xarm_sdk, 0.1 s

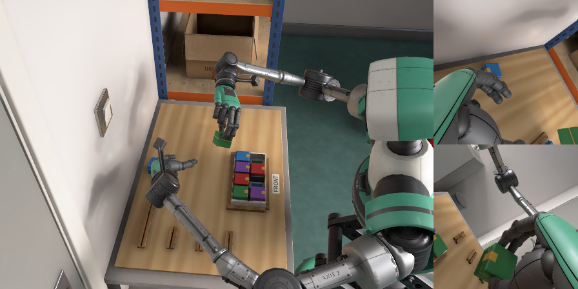R 523 -102 193, 11 59 -80, -47 74 47, 39, tips 15 18 124, 24 73 126, 6 73 125, -10 42 57, -22 41 51. L 614 28 184, -40 -82 -41, -89 25 38, 60, tips 15 -9 124, 24 -84 126, 6 -84 126, -10 -40 66, -21 -39 59. Base. Camera 345 778 1016, 16 -70 -70, -97 -23 1
right.set_servo_cartesian([522.8, -101.8, 192.9, 149.4, 21.3, -159.6])
right.set_gripper_position(349)
right.move_thumb(15.1, 18.3, 124.3)
right.move_index(24.2, 72.6, 125.7)
right.move_middle(6.1, 72.9, 125.1)
right.move_ring(-10.4, 42.0, 56.5)
right.move_little(-21.7, 41.3, 51.4)
left.set_servo_cartesian([614.0, 28.1, 183.9, 137.0, -56.2, -67.6])
left.set_gripper_position(532)
left.move_thumb(15.1, -9.1, 124.5)
left.move_index(24.0, -84.0, 125.6)
left.move_middle(6.0, -84.2, 125.6)
left.move_ring(-10.0, -40.1, 65.8)
left.move_little(-21.5, -39.2, 59.3)
base.move(0.0, 0.0, 0.0)

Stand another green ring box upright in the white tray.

right.set_servo_cartesian([478.8, -132.7, 167.2, 162.2, 9.5, -163.2])
right.set_gripper_position(221)
right.move_thumb(15.9, 30.0, 122.5)
right.move_index(23.6, 66.0, 124.6)
right.move_middle(6.5, 67.5, 124.1)
right.move_ring(-10.6, 42.2, 56.1)
right.move_little(-21.0, 40.5, 52.2)
left.set_servo_cartesian([615.3, 32.5, 182.3, 163.6, -41.5, -91.5])
left.move_thumb(15.2, -9.2, 124.5)
left.move_index(24.0, -84.2, 125.6)
left.move_middle(6.0, -84.4, 125.6)
left.move_ring(-9.5, -40.1, 66.0)
left.move_little(-20.9, -39.1, 58.8)
base.move(-0.1, 0.0, 0.0)
